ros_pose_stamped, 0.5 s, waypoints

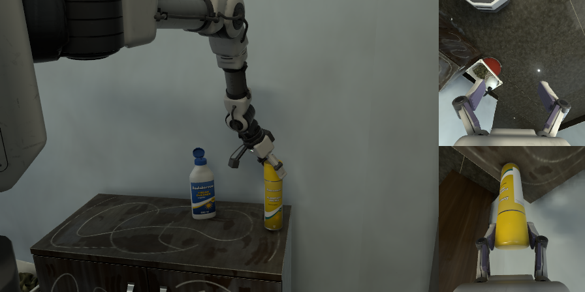R 374 -816 695, -2 -53 -85, 100 -3 0, 55. L 563 247 907, 0 0 -100, 0 100 0, 96. Camera -487 -120 1125, 82 -48 -30, -52 -85 -5
right_pose: {position: {x: 0.3737, y: -0.8157, z: 0.6951}, orientation: {x: 0.690, y: 0.669, z: -0.199, w: 0.191}}
right_gripper: {position: 0.0550}
left_pose: {position: {x: 0.5634, y: 0.2468, z: 0.9069}, orientation: {x: 0.000, y: -1.000, z: -0.001, w: 0.001}}
left_gripper: {position: 0.0960}

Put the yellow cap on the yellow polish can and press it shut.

right_pose: {position: {x: 0.3736, y: -0.8152, z: 0.6894}, orientation: {x: 0.690, y: 0.669, z: -0.199, w: 0.192}}
right_gripper: {position: 0.0423}
left_pose: {position: {x: 0.5634, y: 0.2473, z: 0.9066}, orientation: {x: 0.000, y: -1.000, z: 0.000, w: 0.000}}
